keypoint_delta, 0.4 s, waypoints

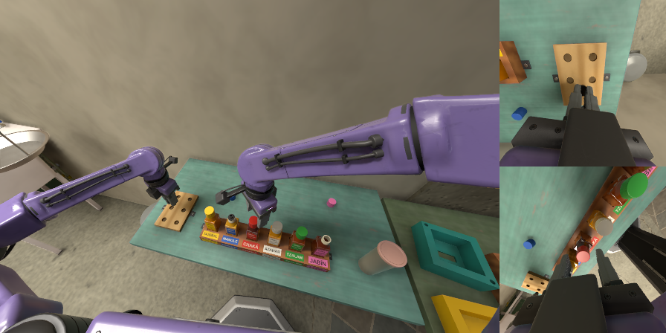R 21 446 236, 0 100 0, 50 1 -87, 50. L -293 541 343, 0 100 1, -90 0 43, 10. Base. Head 5 46. Camera 1361, 0 72 69, 100 0 0

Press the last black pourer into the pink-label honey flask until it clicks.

R588510538468500457533499542 L617450479504500498495500501 B500500500 E501500
